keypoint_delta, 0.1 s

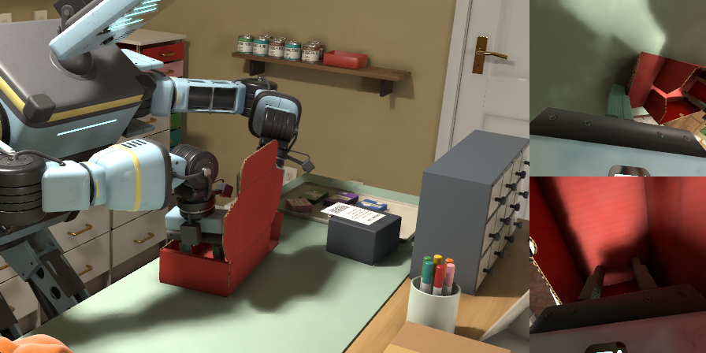R -73 604 1277, 14 99 5, 93 -11 -34, 50. L 23 592 1543, -15 90 -41, -30 -43 -85, 0. Base. Camera 622, 2 31 95, 100 -6 0

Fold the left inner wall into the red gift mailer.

R499509501497500502505498498 L496497486499498497502502505 B500500500
